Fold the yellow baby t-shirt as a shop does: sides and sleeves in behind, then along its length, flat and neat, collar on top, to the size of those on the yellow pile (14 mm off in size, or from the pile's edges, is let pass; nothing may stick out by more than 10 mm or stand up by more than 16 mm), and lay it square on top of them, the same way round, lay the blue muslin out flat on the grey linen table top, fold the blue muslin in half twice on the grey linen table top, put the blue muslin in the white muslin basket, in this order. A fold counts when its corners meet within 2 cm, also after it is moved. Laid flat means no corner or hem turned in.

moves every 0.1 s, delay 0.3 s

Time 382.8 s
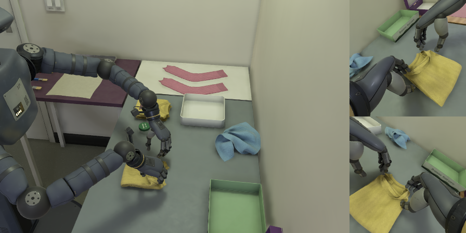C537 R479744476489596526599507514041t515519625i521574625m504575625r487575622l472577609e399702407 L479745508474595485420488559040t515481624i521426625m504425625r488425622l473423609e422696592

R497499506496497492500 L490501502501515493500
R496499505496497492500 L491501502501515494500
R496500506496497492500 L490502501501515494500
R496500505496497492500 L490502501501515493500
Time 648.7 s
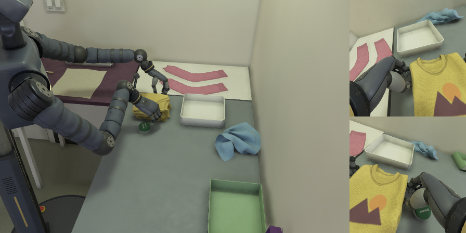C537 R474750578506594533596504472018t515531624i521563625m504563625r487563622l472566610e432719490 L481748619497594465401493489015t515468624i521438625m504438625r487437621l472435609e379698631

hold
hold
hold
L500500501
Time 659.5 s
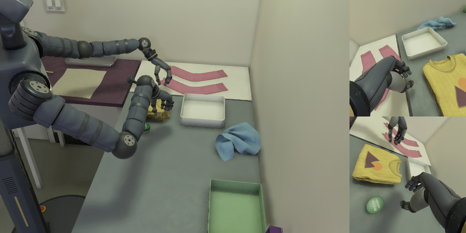C537 R484732564500600499559500581040t515519624i521574626m504575625r487575622l473576610e458700467 L485739634496593463400497502015t515468624i521438625m504438625r487437621l472435609e387692632

B531500501
B514500501
hold
hold
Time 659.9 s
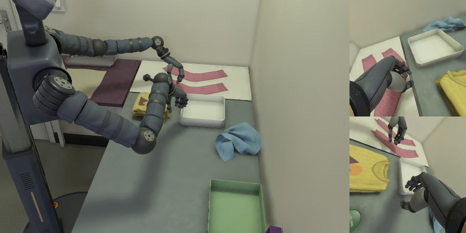C537 R502733572499600499559501581040t515519624i521574626m504575625r487575622l473576610e474700474 L503740641496593463400496502015t515468624i521438625m504438625r487437621l472435609e404692639

L493495498500500499500
hold
hold
hold
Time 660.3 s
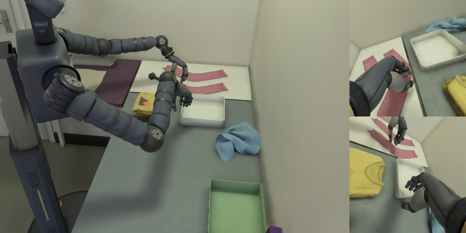C537 R504733573500600499558501581040t515519624i521574626m504575625r487575622l473576610e478700475 L505739642496593463400497502015t515468624i521438625m504438625r487437622l472435609e405692641

hold
hold
hold
R502500497t500502500i500498500m500498500r500498500l500498500 L500500500t500503500i500497500m500496500r500497500l500497500
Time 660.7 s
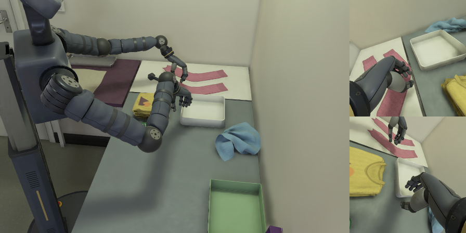C537 R505733573499600499559501581040t515519624i521574626m504575625r487575622l473576610e478700475 L506740642496593462400496502015t515468624i521438625m504438625r487437621l472435609e407692640

R504501495t500505499i500497499 L499499500t500512500i500488500m500488500r500489500l500489500
R504499491500499500500t500501500i500499500m500499500 L496496500m500488500r500489500l500489500
R504498487500498500500m500499500 L494494500500499500500l500492500
R506498483500498500500 L493492500
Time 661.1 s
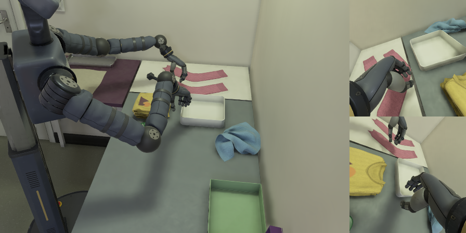C537 R504732572500600499559501581039t515520624i521574626m504574625r487575622l473576610e478700475 L505739642496593463400497502016t515469624i521437625m504437625r487437621l472435609e407692640

R509498481500498500500i500499500 L492491500501499500500
R512498478500498500500i500499500 L491490499501499501500
R513498476500498500500 L489490499501499501500
R513498475500497500500 L488489499
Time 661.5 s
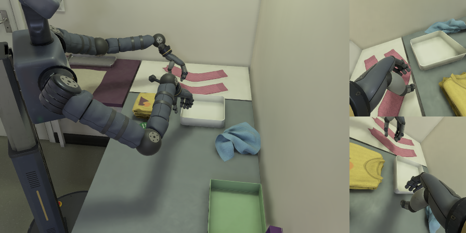C537 R506732567500600499557501582036t515521624i521573626m504572625r487573622l473575610e478699470 L502737642496593463400497501039t515480624i521426625m504426625r487426622l472424609e404692642

R515498474500497500500 L488488499500498500500
R516499474501497500500 L488487499500498501500
R517500475500497500500 L487488499501499501500
R518499477500497500500 L487489498501499501500
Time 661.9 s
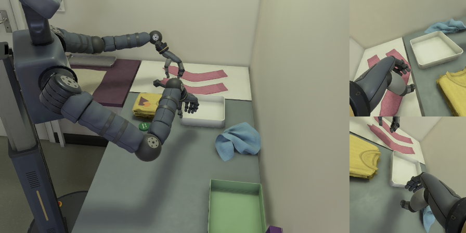C537 R512731557500600499554501584036t515521624i521572626m504572625r487573622l473575610e478697460 L498732642496593464400496500039t515480624i521426625m504425625r487426622l472424609e398691645

R518498478 L487489498500498501500
R518499478500498500500 L487488498500498500500
R518500479500497500500 L487489498501499500500
R519500480500497500500 L487489498501499499500
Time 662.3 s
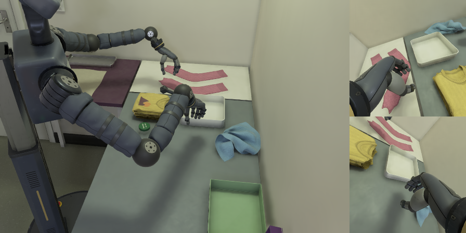C537 R520731546500600500550500587036t515521624i521572626m504572625r487573622l473575610e477695452 L492727641496594465400495497039t515480624i521426625m504425625r487426622l472424609e392690648

R519500481500497500500 L487489498500498497500
R520500482500497500500 L486489498500498495500
R521501483500496500500 L485490498500499494500
R523503482500496500500 L485490498499499494500
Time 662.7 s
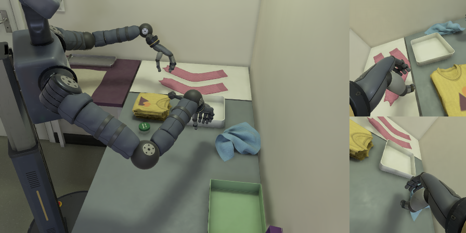C537 R528731536500600500546500589036t515521624i521572626m504572625r487573622l473575610e477692447 L486722640498594466400495494039t515480624i521426625m504425625r487426622l472424609e385688651

R525506482500496500500 L486490497499498494500
R526508483500496500500 L486490497500498494500
R527510483500496500500 L485490497500499494500
R526513485500495500500 L485490497499499493500
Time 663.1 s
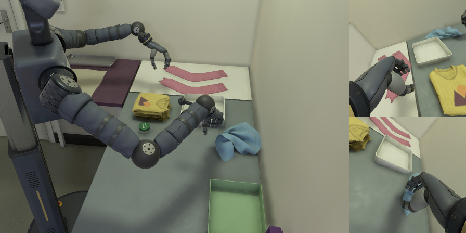C537 R538731528500600500541500591036t515521624i521572626m504572625r487573622l473575610e478690446 L480717639507594466400504492039t515480624i521426625m504425625r487426622l472424609e375687654

R524514487500495499500 L485491496499498493500
R520514491500496499500 L486491496500498494500e476485504
R516514494500497499500 L487492496500499495500
R511515497500498500500 L488493496500499495500
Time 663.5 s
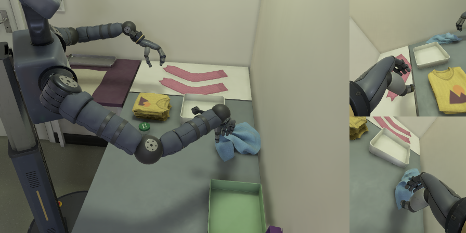C537 R549736521499600500535500594036t515521624i521572626m504572625r487573622l473575610e480689451 L474713638517593466402514489039t515480624i521426625m504425625r487426622l472424609e363684655

R508515500499499500500 L490494497500499496500
R506513502 L491495498499499497500
R504512503 L493496498499499497500
R502510503 L495497498
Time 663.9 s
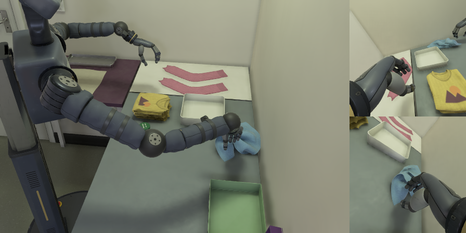C537 R557743518500600501530500595036t515521624i521572626m504572625r487573622l473575610e482689459 L469709636526591467404523487039t515480624i521426625m504425625r487426622l472424609e354677657

R501507502 L497498499500500498500
L498499499
R500501500
hold
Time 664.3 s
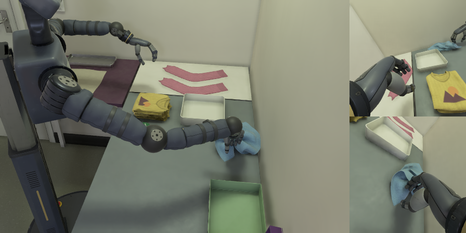C537 R559748519500600500530500595036t515521624i521572626m504572625r487573622l473575610e483690464 L466707635530590467405526485039t515480624i521426625m504425625r487426622l472424609e349673657

hold
R500502501
R499505501
R499507502
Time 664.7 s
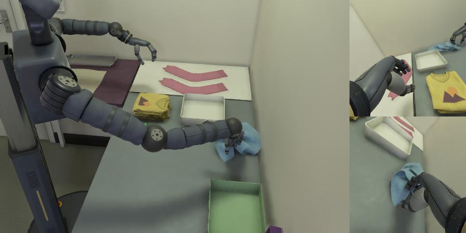C537 R559749520500600500530500595036t515521624i521572626m504572625r487573622l473575610e483690465 L465707635531589467405528485039t515480624i521426625m504425625r487426622l472424609e348672657

R499509502501499500500
R499511501
R500511500
R500511500
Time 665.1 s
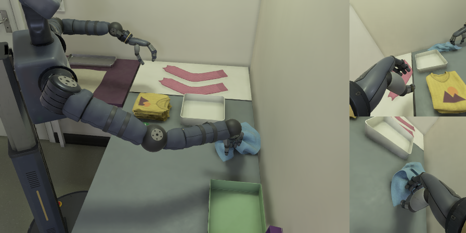C537 R559751520500600500530500596036t515521624i521572626m504572625r487573622l473575610e483690466 L465707635531589467405528485039t515480624i521426625m504425625r487426622l472424609e348672657

R500510500
R500509500
R500506500
R500504500i500501500
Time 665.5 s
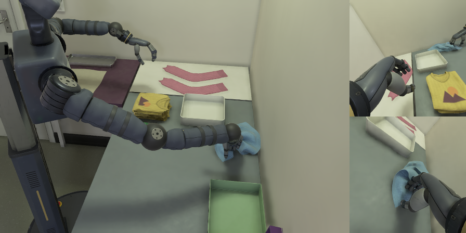C537 R558756520500600501529499596036t515521624i521572626m504572625r487573622l473575610e483691469 L466707635531589467405528485039t515480624i521426625m504425625r487426622l472424609e348672657

L501500500
Ri500502500m500501500
hold
hold
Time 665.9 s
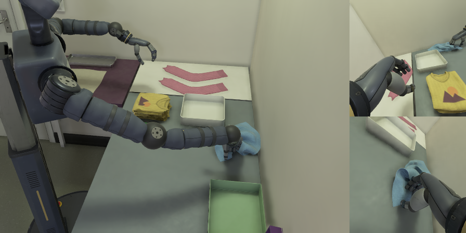C537 R558758520500600501529499596035t515521624i521571625m504572625r487573622l473575610e483692470 L465707635531589467405528485039t515480624i521426625m504425625r487426622l472424609e348672657

Ri500503501
R500503500
hold
hold
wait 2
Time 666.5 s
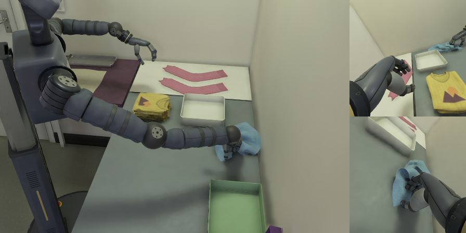C537 R559758521500600501529499596036t515521624i521571625m504573625r487573622l473575610e483692471 L465707635531589467405528485039t515480624i521426625m504425625r487426622l472424609e348672657

Ri500503500
Ri500504500
hold
R499503500
Ri500503501
hold
Rt500505500i500498501m500495500r500495500l500496500
Ri500496500
Rt500505500i500495500m500495500r500495500
R500504499t500504500i500495500m500495500r500495500l500496500
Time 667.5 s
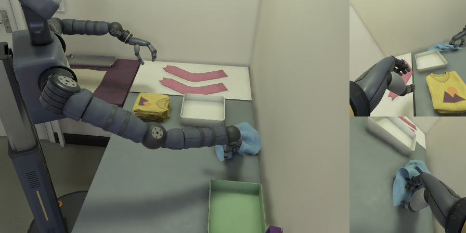C537 R559758521500600501529499596036t515521624i521572625m504573625r487573622l473575610e483692471 L465707635531589467405528485039t515480624i521426625m504425625r487426622l472424609e348672657

Rt500504500i500496500m500495500r500495500l500496500
Rt500504500i500495500m500495500r500495500l500495500
Rt500504500i500495500m500495500r500495500l500495500
Rt500504500i500495500m500495500r500495500l500494500
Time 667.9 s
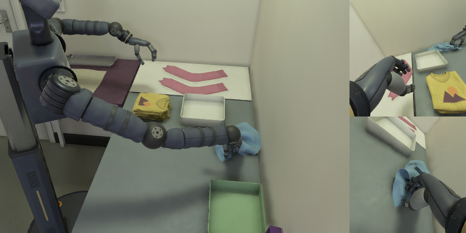C537 R559758521500600501529499596026t515527624i521568625m504567625r487567622l473570610e483692471 L465707635531589467405528485039t515480624i521426625m504425625r487426622l472424609e348672657

Rt500504500i500495500m500494500r500495500l500494500
Rt500505500i500495500m500494500r500495500l500494500
Rt500505500i500495500m500494500r500495500l500494500
Rt500505500i500495500m500494499r500494500l500494500
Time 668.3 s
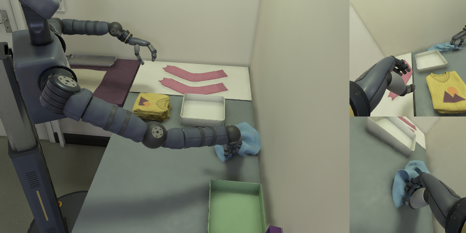C537 R559758521500600501529499596015t515531624i521563625m504561626r487560622l473563610e483692471 L465707635531589467405528485039t515480624i521426625m504425625r487426622l472424609e348672657

R499504498t500506500i500495500m500493499r500494500l500494500
Rt500506500i500494500m500494500r500494500l500494500
R499504498t500507500i500494500m500494500r500495500l500495499
Rt500509499i500493499
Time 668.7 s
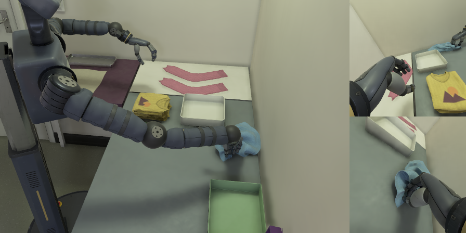C537 R559758521500600501529499596006t515535625i521558626m504555626r487554622l472556610e483692471 L465707635531589467405528485039t515480624i521426625m504425625r487426622l472424609e348672657

R499504498t501506498i500493498m501496498
Rt501515495i500492497m501493497
Rt502523492i499488496m501491496
Rt503529489i498486494m501490495
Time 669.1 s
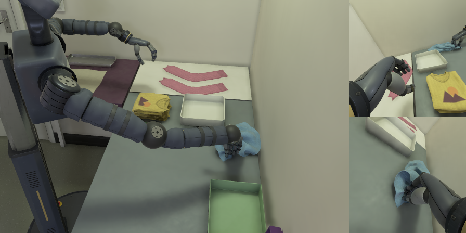C537 R559758521500600501529499596001t514537626i521554627m503551627r487548622l472549609e483692471 L465707635531589467405528485039t515480624i521426625m504425625r487426622l472424609e348672657

hold
hold
Ri500487495
hold
hold
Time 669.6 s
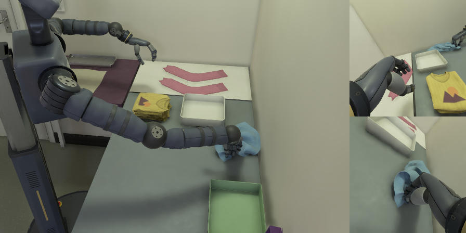C537 R559758521500600501529499596000t514537626i520552626m504551627r487547622l472549609e483692471 L465707635531589467405528485039t515480624i521426625m504425625r487426622l472424609e348672657

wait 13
R499501499
R499498499
R499494499
R499490499499500500500
R498485499499501500500
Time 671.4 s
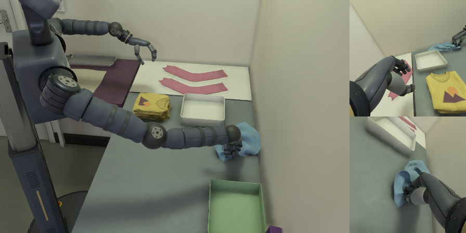C537 R559757521500600501529499596000t515537626i522551626m504551628r487547622l472549609e483692470 L466707635531589467405528485039t515480624i521426625m504425625r487426622l472424609e348672657

R498482499
R497481498500502500500
R496480497500504500500
R494480497500505500500
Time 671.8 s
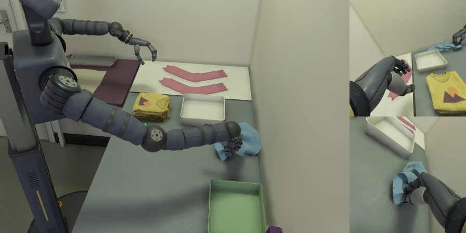C537 R558752520500600500530500595000t515537626i522551626m504551628r487547622l472549609e483692467 L466707635531589467405528485039t515480624i521426625m504425625r487426622l472424609e348672657

R493480497500505500500
R492481496500504500500
R491481495500505500500
R491481495500505501500
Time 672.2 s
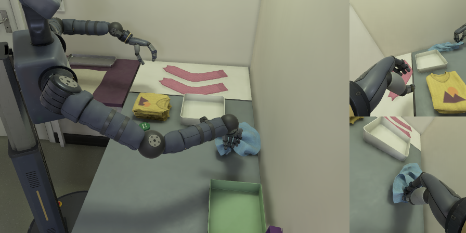C537 R556744519500600499535501593000t515537626i522551626m504551628r487547622l472549609e481691459 L466707635531589467405528485039t515480624i521426625m504425625r487426622l472424609e348672657

R490481495501505501500
R490481495501505499500
R490481495502505498500e494494479
R490482495502506497500
